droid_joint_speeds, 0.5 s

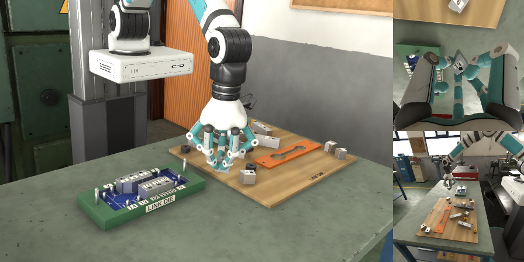R joints 14 45 82 0 53 35, 668 -151 107, 0 0 -100, 65 -76 0, 18, tips 0 -27 146, 26 -8 108, 8 9 146, -7 8 147, -25 -9 108. Torso joints 742. Base. Camera 1150 -684 457, -68 64 -36, 67 74 6

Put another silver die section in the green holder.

[0.36, -0.06, 0.12, -0.01, -0.07, -1.90, 0.98, 0.000, 0.000, 0.000, 0.000, 0.000, 0.000, 0.000, 0.000, 0.000, 0.000, 0.000, 0.000, 0.000, 0.000, 0.000, 0.000, 0.000, 0.000, 0.000]
